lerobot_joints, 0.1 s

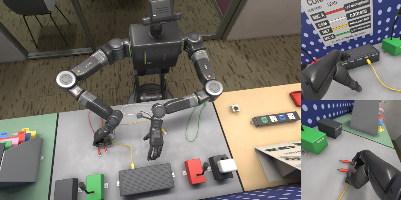R joints 101 56 -116 109 -133 89 -23, 519 -370 851, 41 2 -91, 5 -100 0, 10, tips 17 29 107, 18 65 108, 6 44 74, -10 40 66, -22 39 60. L joints 90 9 -93 90 -151 67 -72, 582 -120 932, 29 -39 -87, -96 -11 -27, 96, tips 15 12 123, 21 -106 124, 4 -106 125, -13 -107 122, -28 -104 102. Torso joints 244. Base. Camera 744 -143 1851, -44 8 -90, 14 99 2
{"right_j1.pos": 100.7, "right_j2.pos": 55.6, "right_j3.pos": -115.6, "right_j4.pos": 109.0, "right_j5.pos": -133.1, "right_j6.pos": 89.1, "right_j7.pos": -23.4, "right_grip.pos": 10, "right_thumb_x.pos": 17.4, "right_thumb_y.pos": 29.3, "right_thumb_z.pos": 106.7, "right_index_x.pos": 18.0, "right_index_y.pos": 64.9, "right_index_z.pos": 107.8, "right_middle_x.pos": 6.2, "right_middle_y.pos": 43.5, "right_middle_z.pos": 74.4, "right_ring_x.pos": -9.8, "right_ring_y.pos": 40.4, "right_ring_z.pos": 66.2, "right_little_x.pos": -21.7, "right_little_y.pos": 39.1, "right_little_z.pos": 59.9, "left_j1.pos": 90.0, "left_j2.pos": 9.0, "left_j3.pos": -93.4, "left_j4.pos": 90.3, "left_j5.pos": -151.4, "left_j6.pos": 66.5, "left_j7.pos": -71.8, "left_grip.pos": 100, "left_thumb_x.pos": 15.0, "left_thumb_y.pos": 12.0, "left_thumb_z.pos": 123.1, "left_index_x.pos": 21.1, "left_index_y.pos": -105.7, "left_index_z.pos": 124.2, "left_middle_x.pos": 4.0, "left_middle_y.pos": -106.3, "left_middle_z.pos": 125.3, "left_ring_x.pos": -12.5, "left_ring_y.pos": -106.9, "left_ring_z.pos": 121.6, "left_little_x.pos": -28.1, "left_little_y.pos": -104.4, "left_little_z.pos": 102.2, "t1.pos": 243.8, "forward.pos": 0.0, "left.pos": 0.0, "turn_left.pos": 0.0}

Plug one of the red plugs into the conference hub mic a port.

{"right_j1.pos": 98.9, "right_j2.pos": 52.3, "right_j3.pos": -116.9, "right_j4.pos": 103.9, "right_j5.pos": -134.1, "right_j6.pos": 85.7, "right_j7.pos": -22.9, "right_grip.pos": 10, "right_thumb_x.pos": 17.4, "right_thumb_y.pos": 28.7, "right_thumb_z.pos": 106.1, "right_index_x.pos": 17.8, "right_index_y.pos": 64.2, "right_index_z.pos": 107.9, "right_middle_x.pos": 6.2, "right_middle_y.pos": 43.7, "right_middle_z.pos": 74.1, "right_ring_x.pos": -10.3, "right_ring_y.pos": 40.4, "right_ring_z.pos": 66.1, "right_little_x.pos": -21.0, "right_little_y.pos": 38.9, "right_little_z.pos": 59.7, "left_j1.pos": 89.9, "left_j2.pos": 9.0, "left_j3.pos": -93.5, "left_j4.pos": 90.2, "left_j5.pos": -151.5, "left_j6.pos": 66.4, "left_j7.pos": -71.8, "left_grip.pos": 100, "left_thumb_x.pos": 15.1, "left_thumb_y.pos": 12.0, "left_thumb_z.pos": 123.1, "left_index_x.pos": 21.1, "left_index_y.pos": -105.6, "left_index_z.pos": 124.2, "left_middle_x.pos": 4.0, "left_middle_y.pos": -106.2, "left_middle_z.pos": 125.3, "left_ring_x.pos": -12.5, "left_ring_y.pos": -106.9, "left_ring_z.pos": 121.5, "left_little_x.pos": -28.1, "left_little_y.pos": -104.4, "left_little_z.pos": 102.2, "t1.pos": 244.7, "forward.pos": 0.0, "left.pos": 0.0, "turn_left.pos": 0.0}
